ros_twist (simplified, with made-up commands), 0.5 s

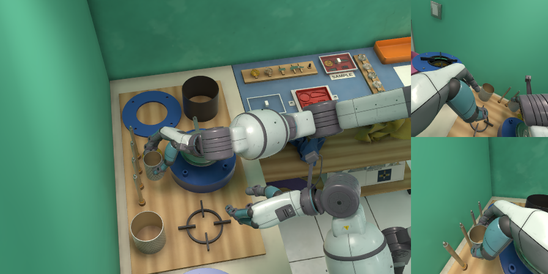R 970 -235 954, 62 19 -76, 30 -95 0, 52, tips 21 21 153, 30 92 155, 6 93 155. L 734 -14 1079, 49 -59 -64, -77 -64 0, 31, tips 21 -23 153, 22 -94 155, 9 -55 93. Base. Camera 852 490 2049, -3 -59 -81, -100 7 -1

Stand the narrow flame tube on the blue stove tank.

right_twist: {linear: {x: -0.076, y: -0.050, z: 0.126}, angular: {x: -0.02, y: 0.00, z: 0.38}}
right_gripper: {position: 0.037}
right_thumb: {thumb_x: 0.000, thumb_y: 0.000, thumb_z: 0.000}
right_index: {index_x: 0.000, index_y: 0.000, index_z: 0.000}
right_middle: {middle_x: 0.000, middle_y: 0.000, middle_z: 0.000}
left_twist: {linear: {x: 0.000, y: 0.000, z: -0.001}, angular: {x: 0.00, y: 0.00, z: 0.00}}
left_gripper: {position: 0.031}
left_thumb: {thumb_x: 0.000, thumb_y: 0.000, thumb_z: 0.000}
left_index: {index_x: 0.000, index_y: 0.000, index_z: 0.000}
left_middle: {middle_x: 0.000, middle_y: 0.000, middle_z: 0.000}
cmd_vel: {linear: {x: 0.000, y: 0.000}, angular: {z: 0.000}}
